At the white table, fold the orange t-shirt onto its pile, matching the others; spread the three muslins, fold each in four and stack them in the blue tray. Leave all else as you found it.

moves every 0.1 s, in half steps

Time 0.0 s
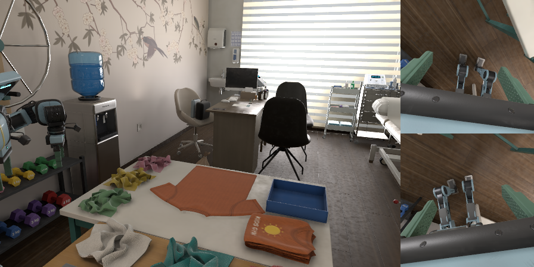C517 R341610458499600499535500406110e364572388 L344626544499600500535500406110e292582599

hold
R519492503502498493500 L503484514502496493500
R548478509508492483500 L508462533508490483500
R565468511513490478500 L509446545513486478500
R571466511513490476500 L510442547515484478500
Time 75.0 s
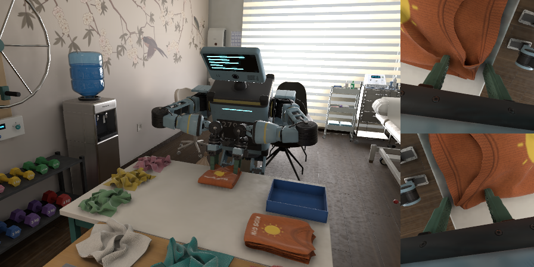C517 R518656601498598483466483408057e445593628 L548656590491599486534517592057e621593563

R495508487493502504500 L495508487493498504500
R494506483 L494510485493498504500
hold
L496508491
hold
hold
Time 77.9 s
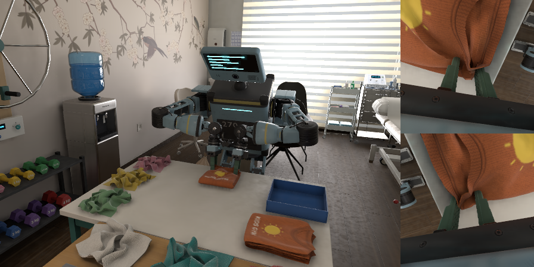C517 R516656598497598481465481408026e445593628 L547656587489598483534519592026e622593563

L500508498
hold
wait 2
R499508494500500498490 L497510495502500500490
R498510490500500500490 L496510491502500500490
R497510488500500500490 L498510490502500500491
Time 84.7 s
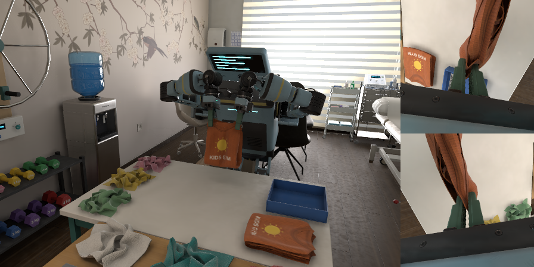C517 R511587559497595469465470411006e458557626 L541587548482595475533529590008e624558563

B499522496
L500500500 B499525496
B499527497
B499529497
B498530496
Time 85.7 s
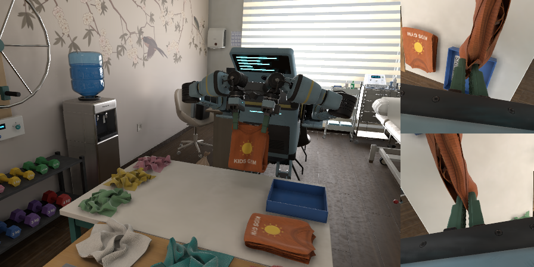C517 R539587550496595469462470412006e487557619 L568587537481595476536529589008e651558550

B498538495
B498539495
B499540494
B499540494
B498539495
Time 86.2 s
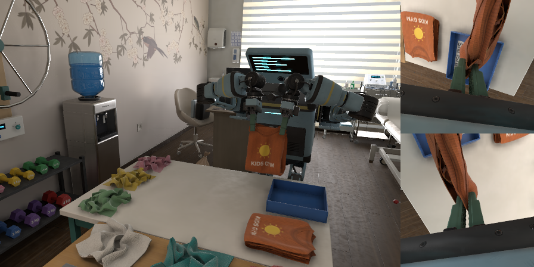C517 R556587544496595470460470413006e506557613 L586587530481595476538529588008e668558542

B498539495
B499539495
B499539494
B499538495
B498537495
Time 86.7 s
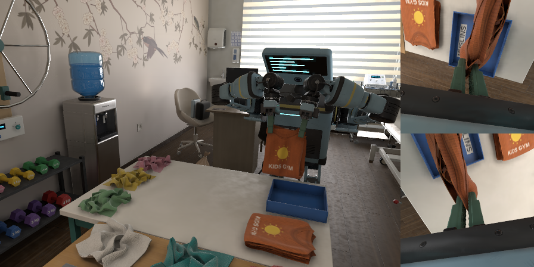C517 R574587537495595470459470414006e525557608 L603587523480595477539529587008e686558533

B498535495
B499534495
B499533495
B499532496
B499530496
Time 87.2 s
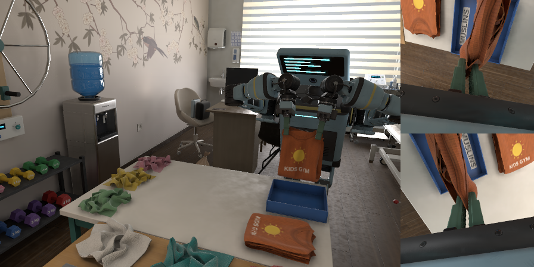C517 R588587531494595470457470415006e541557603 L618587517480595477541529586008e701558525

B499528496
B499525496
B499523497
B499521497
B499519498
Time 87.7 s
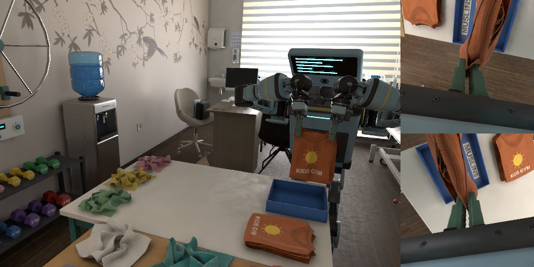C517 R599587527494595470456470415006e553557599 L628587512479595477542529586008e711558518

B499517498
B499514498
B500511498
B500508499
B500506499
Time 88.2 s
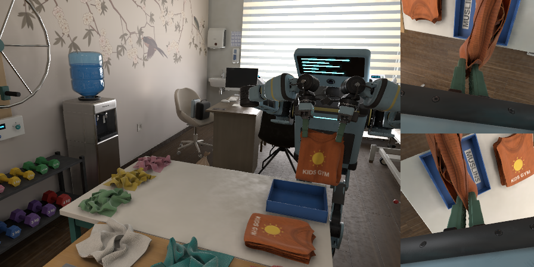C517 R604587525494595470455470416006e559557596 L633587510479595478542529586008e717558515

hold
B500501499
B500502497
B500505492
B500509488
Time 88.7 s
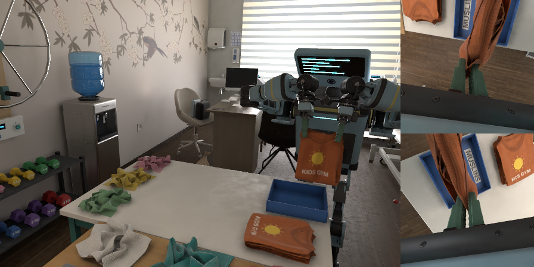C517 R603587525493595470454470416006e560557597 L632587510479595478544529585008e717558514

B500511484
B500513480
B500516476
B500519472
B500521469
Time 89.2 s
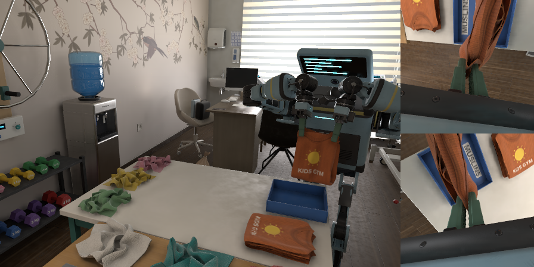C517 R601587528491595470447470421006e564557603 L628587511477595480551529581008e714558508

B501523466
B501525463
B501527459
B501529456
B501531453
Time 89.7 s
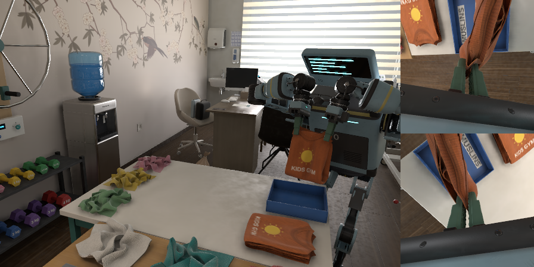C517 R598587534486595472435470430006e572557614 L622587512474595484563529572008e706558497

B501532451
B501533449
B502535447
B502537445
B502537444
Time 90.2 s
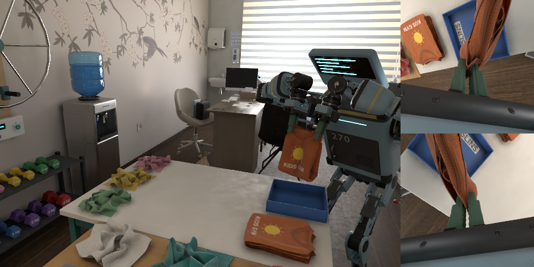C517 R595587543481595476422470444006e585557626 L614587517472595489576529558008e693558485

B501538442
B501539441
R500498500502502500500 B502539441
B502539440
B502540440
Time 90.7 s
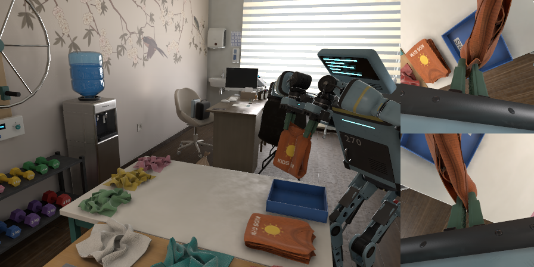C517 R593587553476595481412471464006e603557635 L606587523470595496587529539008e676558474

B502540441
B502539441
B502538441
B502538442
B502537444
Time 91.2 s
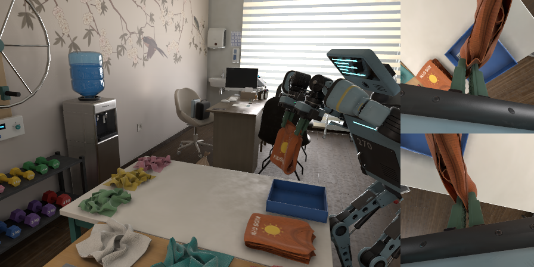C517 R594587563473595487406471484006e622557641 L600587531470595503594529519007e657558468

B501536446
B501535448
B501533449
B501531452
B501530454
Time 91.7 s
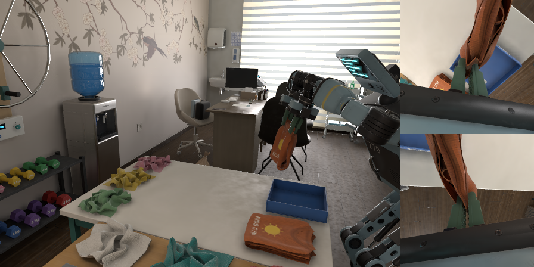C517 R597587571471595493404471503006e639557643 L596587539471595508596529500007e640558466

B501529457
B501527460
B501524463
B501522466
B500520470
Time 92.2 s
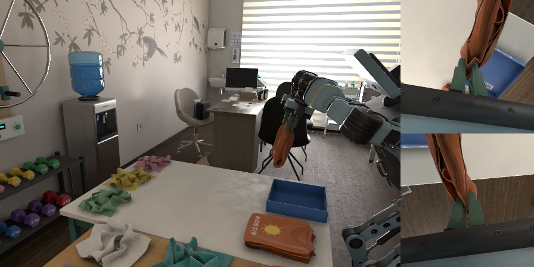C517 R599587577470595497406471517006e652557642 L594587545472595513595529486007e627558467

B500517474
B500515478
B500512482
B500510485
B500507489
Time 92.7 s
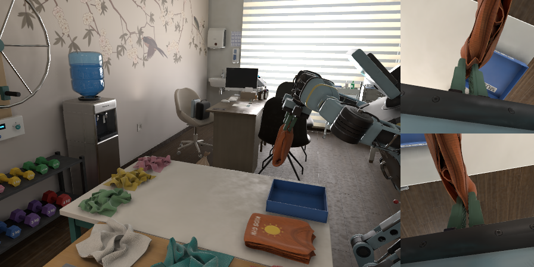C517 R601587580470595499407471523006e660557640 L594587548473595515593529479007e620558468

B500504493
hold
B500502500
B501504500
B501507499
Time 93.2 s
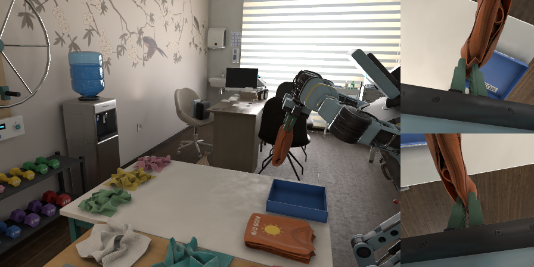C517 R601587580470595499408471524006e660557639 L593587548473595515593530479007e618558467

B501509498
B501512498
B501514498
B502517498
B502519497
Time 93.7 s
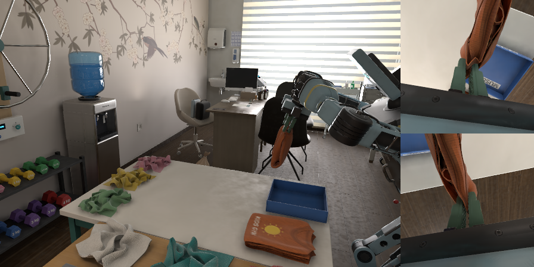C517 R599587573470595500408471525006e659557633 L591587542473595515593530478007e615558462

B502522497
B502524497
B503526496
B503528496
B503529496
